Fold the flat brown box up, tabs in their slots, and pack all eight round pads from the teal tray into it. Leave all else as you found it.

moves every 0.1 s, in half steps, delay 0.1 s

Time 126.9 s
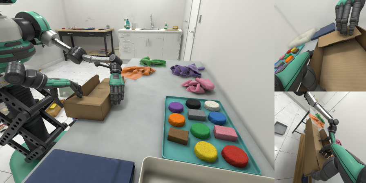C528 R425583390524597506558480579068t521506624i521590626m503589625r487584621l473582611e327571345 L468596415488596477476520595096t515526614i520379615m504380617r488379613l472384593e401558494

R543500490486466501500t493502500l499503498
R543500490488468500500t491509500i500498500m501498500l499503498 Li504502501
R540502494490472502500t497515500i500495500m500497500l499503498 Li504502501
R538504495493476503500t500517499i500492500m500495500l499504498 Li505501501
R536504495494478503500t500511500i500495500m500497500l499504498 Lt495494503
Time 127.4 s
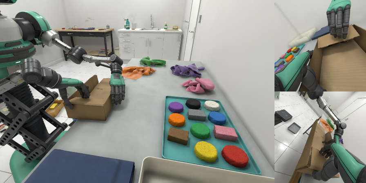C528 R435583388521598503534490594063t516509624i521588626m504586625r487584621l474582611e342566345 L468596415487596476475520595096t516526615i519381615m504380617r488379613l472384593e401558494

R536504497494480503500i500496500m500497500r500497500l499501498
R536506499493482503500t499505500i500498500m500499500l500497499 Li504501501
R533510500487486505500t498504500r500498500l500497499 Li504501501
R528518497479494508500t498499500i500499500m500499500r500499500l499504499
R524526495471500510500i500495500m500497501r500498500l499502499 Li504501501
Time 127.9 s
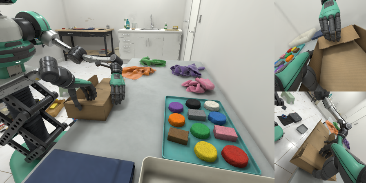C528 R442585386517599498519498598057t517512625i521585625m504583625r488581621l473580610e355561349 L468596415487596476475520595096t516526615i521380615m504380617r488379613l472384593e401557494

R521530492467504510500m500495501r500497500l499500499
R516530489471506508500i500499500m500499500r500495500l500496500 Lt494494503
R513530485478506504500t500508499i500498500m500499499r500498500l500498500 Li503502501
R511528486
R508526486t500508499i500497500m500498500r500499500l500499500
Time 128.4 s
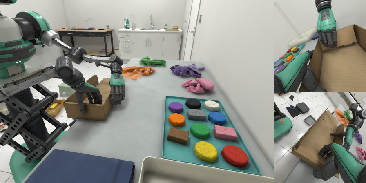C528 R446591383510597477521521596054t515512625i521582625m504581625r488577621l473580609e362557352 L468596415487596476475520595096t516527615i522380615m504380617r488379613l472384593e401557494

R506518489502500500500t500505500i500495500m500497500r500497500l500497500 Lt493494503
R502514491504500499500t500504500m500496500l500496500
R503508495t500504500i500495500m500496500r500496500l500496500
R502506498502498500500t500504500i500496500m500496500r500496500l500496500 Li502501500
R502504500504498499500t500504499i500496499m500496500r500496500l500497500
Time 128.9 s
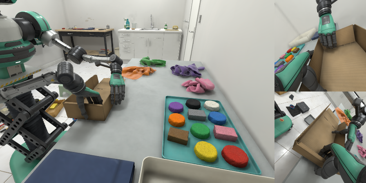C528 R447595381510597477521520596039t515523624i521576626m504576625r488574622l473575609e361558352 L468596415487596476475520595096t516527615i522381616m504380617r488379613l472384593e401558494

R502504500t500504499i500496499r500499500l500497500 Li502500500
R502504498502500500500i500496500m500497500r500499500l500497500
R502502500502500500500t500502500m500497500r500499500 Lt492494502i501499500
hold
R502502500t500502500i499497499m500497500l500498500
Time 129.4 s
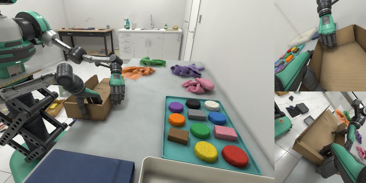C528 R447596381511597480520518596031t516527623i521573625m504573625r488571622l473571609e361559352 L468596415487596476475520595096t516527615i522381615m504380617r488379613l472384593e401558494

Rt500502500i499496499m500497500r500499500l500498500
Rt500502500l500498500 Lt492494503
Ri500497500
Rt500502500i500497500m500497500r500499500l500498500
R502500498502500500500t500502500i500496500
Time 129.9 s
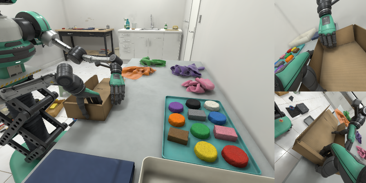C528 R447596381511597480520518596026t516529623i521570625m504571625r488570622l473569609e361559352 L468596415487596476475520595096t515527615i521380615m504380617r488379613l472384593e401558494

Rt500504499i500496499m500496499
R502502500502500500500t500505499i500495499m500496499r500499500l500498500
R502502500502500502500t500506499i500495499m500496499
R502502500504500501500t500507498i500495499r500499500
R502502500504500499500t500508498i500495499m500496499r500499500l500499500
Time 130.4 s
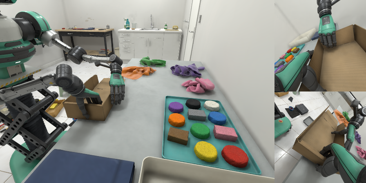C528 R447596380511598482520516597020t516532623i521567625m504567625r488569621l473566609e360559352 L468596415487596476475520595096t515527615i521380615m504380617r488379613l472384593e401558494

R502502500504498497500t500510497i500495499r500498500l499498500
R502500500504498497500t501510497i500495499m500496499
R502500500504498499500t501511497i500495499r500498500 Lt491493502
R502500502506500499500t501512496i500495499m500497499r500498500l500499500
R502500502506500497500t501513496i500494499m500497499
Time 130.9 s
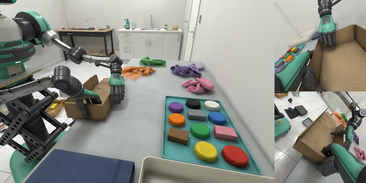C528 R447596380513598485519512597013t516535622i521563624m504564624r488566621l472564609e360559351 L468596415487596476475520595096t515527614i521380615m504380617r488379613l472384593e401558494

R502500502506500497500t501514495m500497499r500498499l500498500
R502500502504498497500t501515495i500494499m500497500r500498499 Li501501501
R502500502504498499500t501516494i499493498m500497499
R503500504506498499500t501517494i499492498m500496500l500499500 Lt492493503
R503500504506500497500t501518493i499492497m500496499l500498500
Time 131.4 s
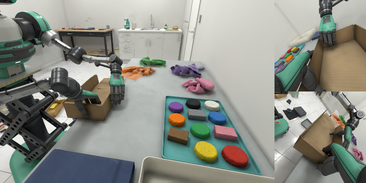C528 R447596380515598490519508598008t516537622i521560624m504561624r488564621l472562609e358560351 L468596415487596476475520595096t515527614i521380615m504380617r488379613l472384593e401558495

R503500504506500497500t502519492i500492497m500496499r500499500
R503500506506498497500t502521492i500492498m500496499l500498500
R503500506506498499500t502521491i500492497
R503500504506498499500t502523490i500491496m500495498r500499500l500498500 Li502502501
Rt502524489i500489496m500494498l500498500
